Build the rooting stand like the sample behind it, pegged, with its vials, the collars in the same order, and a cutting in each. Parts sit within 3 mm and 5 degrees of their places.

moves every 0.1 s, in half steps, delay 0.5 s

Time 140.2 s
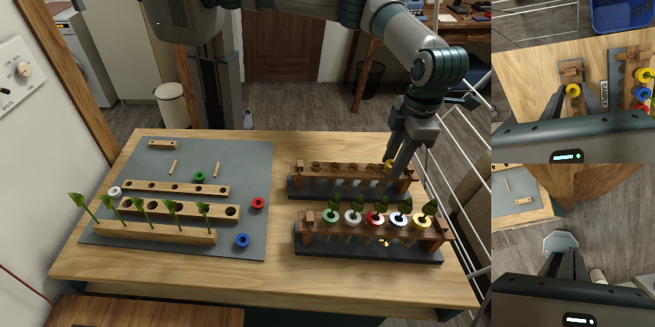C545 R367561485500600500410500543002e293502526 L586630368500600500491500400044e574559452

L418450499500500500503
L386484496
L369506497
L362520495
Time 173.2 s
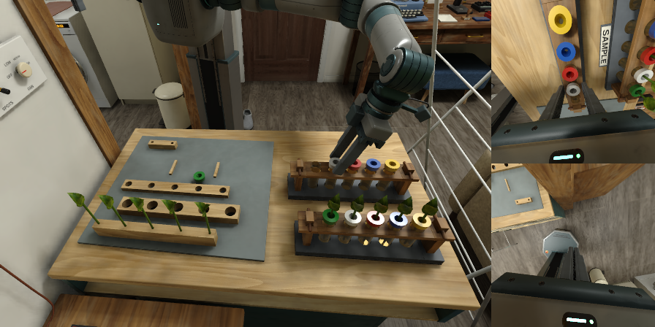C545 R367561485500600500410500543002e293502526 L552628371470595503491500400044e576559454

L369530518506456489500
Re501500497 L367532517507456491500e479506470
L367534517505456491500
L367532517505456491500
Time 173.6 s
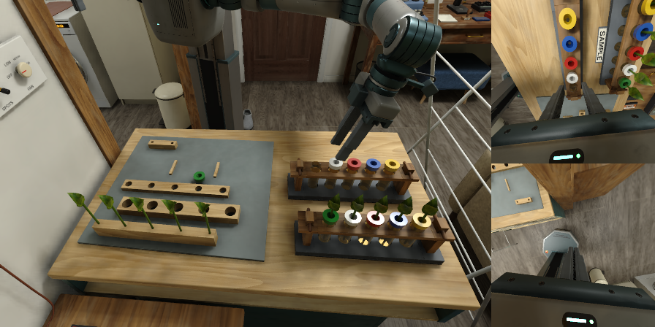C545 R367560485500600500410500543002e293502526 L549615371472596501501501400044e576557455

L367532519506456489500
L367532519506456489500
L367532519506456489500
L369532518505454491500e430520427
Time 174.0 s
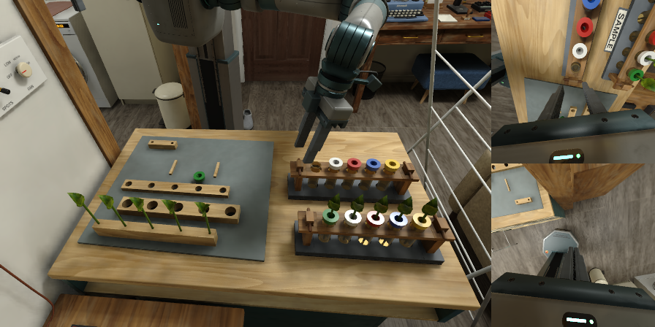C545 R367561485500600500410500543002e293502526 L527620373479598498526504404047e575558453

L369532518505454491500e417518421
L369532518505456491500e410516422
L368530521506456489500
L370530520506456489500
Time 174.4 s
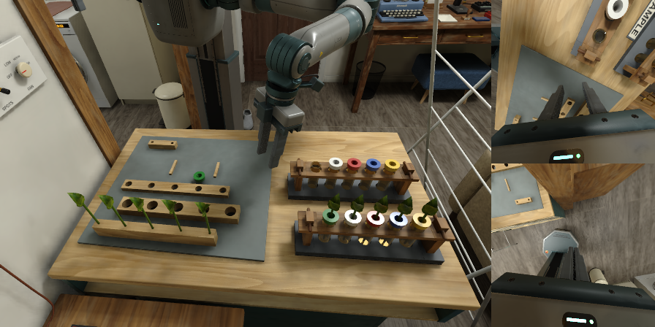C545 R367561485500600500410500543002e293502526 L505626375486599497550504414047e568560444

L383528519505460491500
L406522514503468492500
L438514512502478495500
L468506506
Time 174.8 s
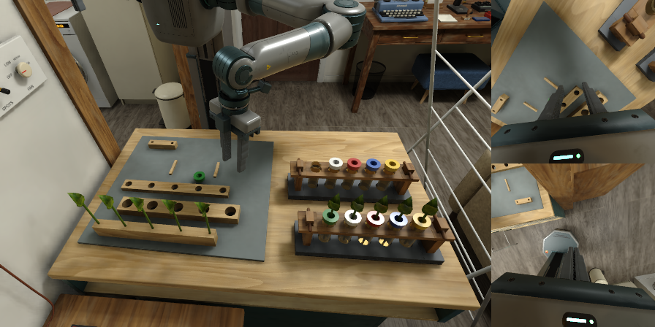C545 R367560485500600500410500543002e293502526 L483632378493600497571503430047e555564431

L489502504
hold
hold
hold
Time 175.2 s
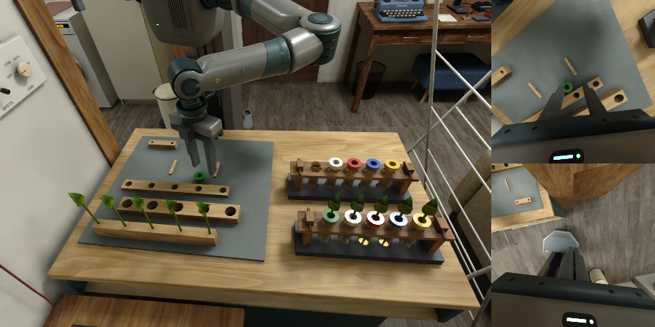C545 R367561485500600500410500543002e293502526 L463637380499600500586501448047e539567420

hold
hold
hold
hold
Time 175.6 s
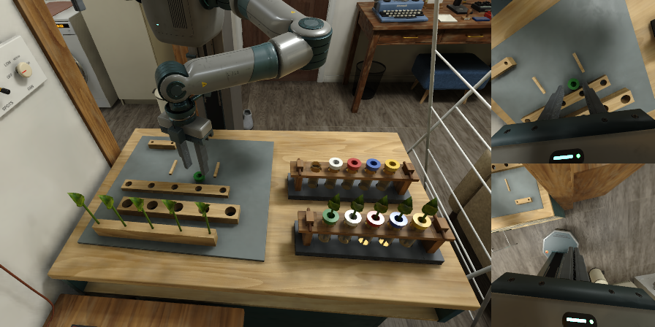C545 R367560485500600500410500543002e293502526 L459638381501600500588500453047e535568418

L501498502
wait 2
L501512502
L501526502
L501542502
L501546502
L499544503
L499536503
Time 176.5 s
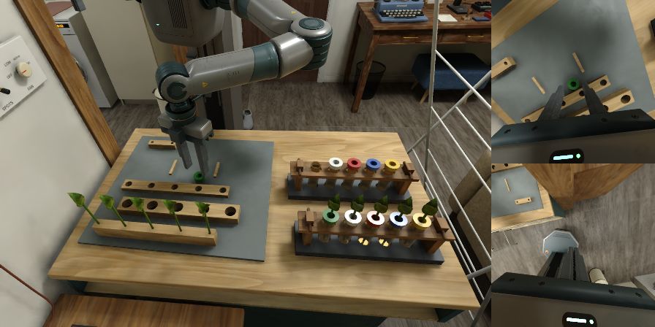C545 R367561485500600500410500543002e293502526 L459638381500600500588500453047e535568418

L499522503
hold
hold
hold
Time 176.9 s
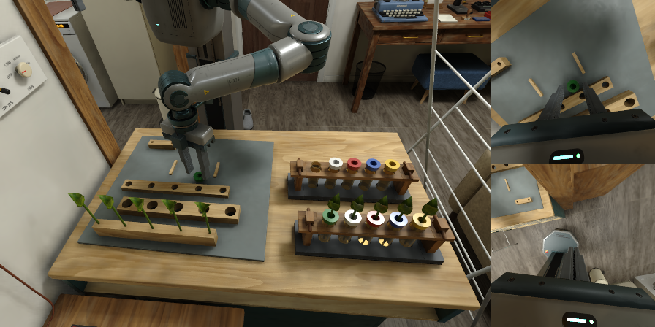C545 R367561485500600500410500543002e293502526 L459644381500600500588500453047e535571418

L501498502500500500497
hold
hold
L499498503500500500497
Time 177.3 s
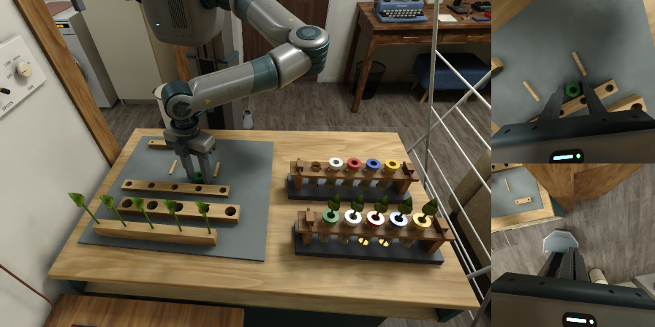C545 R367561485500600500410500543002e293502526 L459649381500600500588500453047e534573418

hold
L499498503500500500497
hold
L499498503500500500497
hold
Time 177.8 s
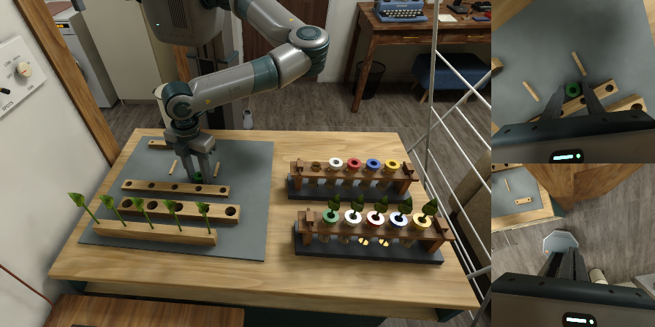C545 R367561485500600500410500543002e293502526 L459650381500600500588500453044e534573418

L499496503500500500497
hold
L501496502498500501497
L501486502
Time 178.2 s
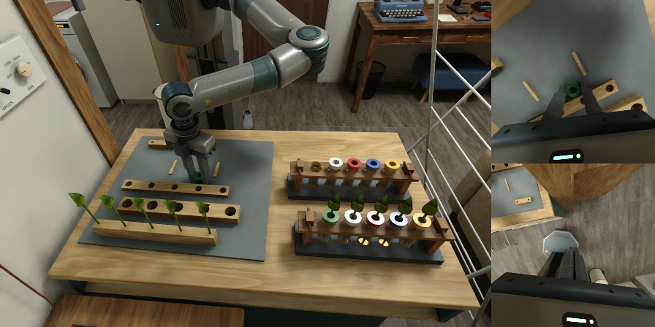C545 R367561485500600500410500543002e293502526 L459650381500600501588500453038e534573418

L501468504
L522450500500506500500
L555444497500514500500e539466517
L589446492500524500500
L612450489500528500500
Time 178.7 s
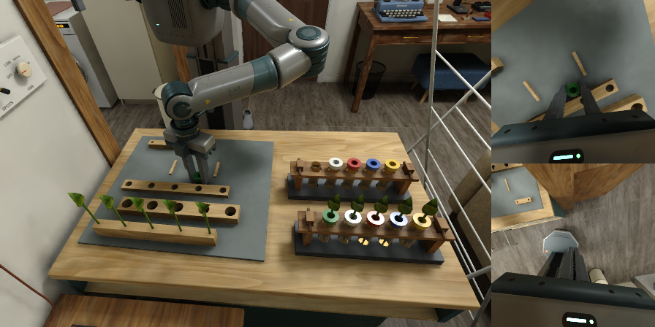C545 R367561485500600500410500543002e293502526 L459649381500600500588500453034e534573418

L621452490502532499500
L625452489500532500500
L622454488500532500500
L624454487499532498500
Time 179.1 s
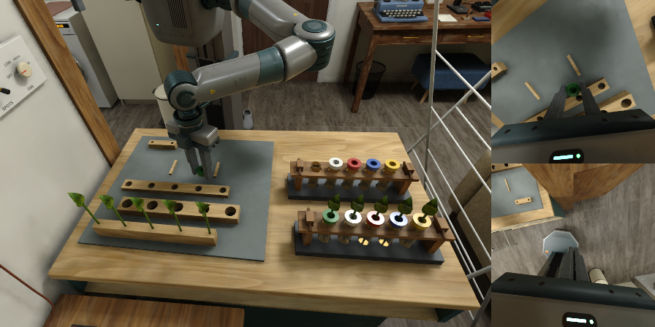C545 R367561485500600500410500543002e293502526 L464642380500600500586500449034e538570420

L623454489499532498500
L623454489499534498500
L623452489500532500500
L625452489499532498500
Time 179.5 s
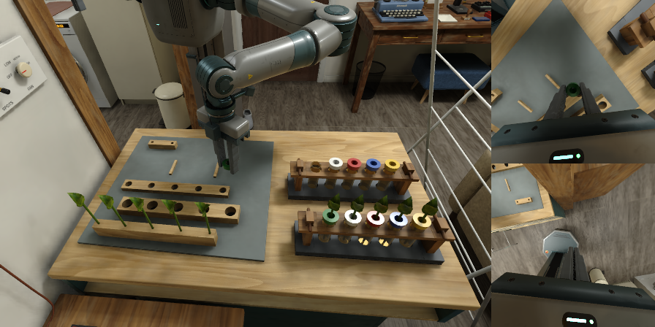C545 R367560485500600500410500543002e293502526 L484634378500600500575500434034e551565428

L622454488499532498500
L622454488499534498500
L617470490499534498500
L607496492499532498500
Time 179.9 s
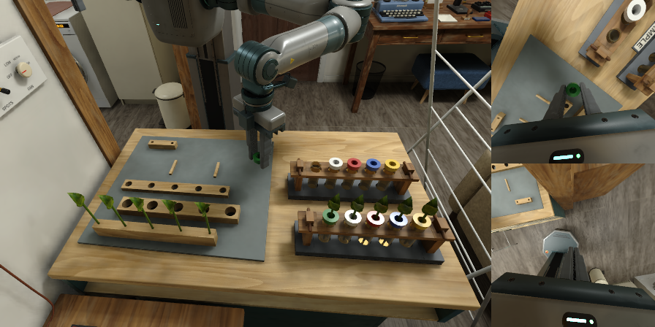C545 R367561485500600500410500543002e293502526 L505627376500600500561500421034e562561437

L582524495499528498500
L551542497499520498500
L523540499500512500500
L505524502500506500500
